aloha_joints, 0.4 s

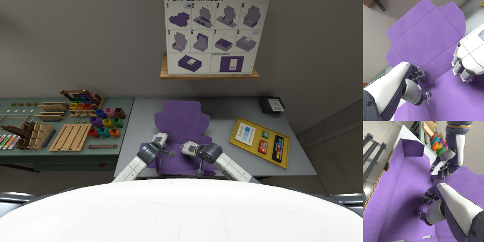R joints -5 25 -41 109 24 -50 -28, 349 -43 818, 15 -4 -99, 40 92 3, 25, tips 15 29 123, 20 68 125, 5 70 125, -12 71 122, -28 74 109. L joints -11 21 -33 115 -9 -55 37, 399 92 854, 10 -10 -99, -98 15 -11, 33, tips 15 -23 124, 21 -70 126, 4 -71 125, -12 -72 122, -28 -74 109. Torso joints 850. Base. Head 0 57. Camera 117 -1 1548, 54 0 -84, 0 -100 0
[-0.186, 0.371, -0.582, 2.005, -0.148, -0.952, 0.643, 0.34, 0.015, -0.023, 0.124, 0.021, -0.070, 0.126, 0.004, -0.071, 0.125, -0.012, -0.072, 0.122, -0.028, -0.074, 0.109, -0.079, 0.433, -0.713, 1.900, 0.425, -0.878, -0.494, 0.26, 0.015, 0.029, 0.123, 0.020, 0.068, 0.125, 0.005, 0.070, 0.125, -0.012, 0.071, 0.122, -0.028, 0.074, 0.109, 0.850, 0.000, 0.000, 0.000, -0.001, 1.000]

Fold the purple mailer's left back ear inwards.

[-0.034, 0.674, -0.591, 2.090, 0.403, -0.953, 0.428, 0.35, 0.016, -0.023, 0.125, 0.021, -0.071, 0.126, 0.004, -0.071, 0.126, -0.012, -0.072, 0.122, -0.027, -0.073, 0.109, -0.080, 0.436, -0.719, 1.868, 0.434, -0.861, -0.507, 0.33, 0.016, 0.023, 0.125, 0.021, 0.070, 0.125, 0.005, 0.070, 0.125, -0.012, 0.071, 0.122, -0.028, 0.073, 0.109, 0.849, 0.000, 0.000, 0.000, -0.002, 1.000]
